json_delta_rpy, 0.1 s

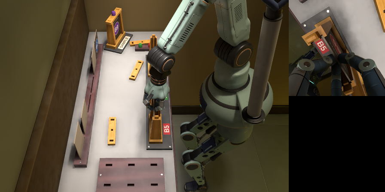R 298 193 161, 6 3 -100, 53 -85 1, 2, tips 0 -8 146, 10 5 148, -7 3 147. Base. Camera 336 952 1095, 0 -66 -75, -100 0 -1

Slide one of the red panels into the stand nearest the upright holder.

{"arm": {"position": {"x": 0.6, "y": 0.0, "z": 0.5}, "grip": 0.05, "thumb": {"thumb_x": 0.0, "thumb_y": -2.3, "thumb_z": 0.1}, "index": {"index_x": 2.4, "index_y": 1.2, "index_z": 0.2}, "middle": {"middle_x": -2.2, "middle_y": 1.0, "middle_z": 0.1}}}
